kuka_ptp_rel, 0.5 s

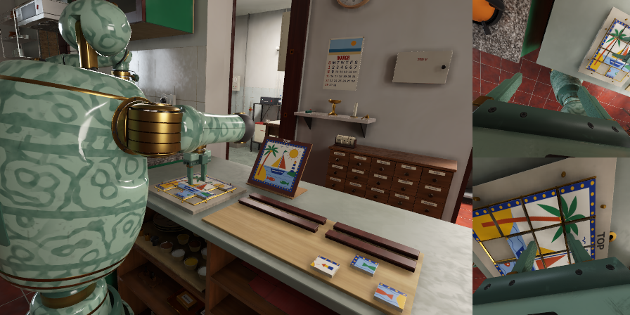R joints 97 7 -99 78 -121 96 -40, 520 10 35, 0 0 -100, 99 -13 0, 60. L joints 147 64 -108 117 163 -128 98, 400 304 294, 0 0 -100, 0 -100 0, 110. Torso joints 255. Base. Camera -278 -662 413, 82 50 -26, 53 -84 6

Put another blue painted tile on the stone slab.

R: PTP_REL {A1 2.04, A2 2.50, A3 0.48, A4 3.78, A5 0.73, A6 1.37, A7 0.42}
R: GRIP(59.1)
L: PTP_REL {A1 0.04, A2 -0.06, A3 0.01, A4 0.03, A5 0.03, A6 0.02, A7 0.07}
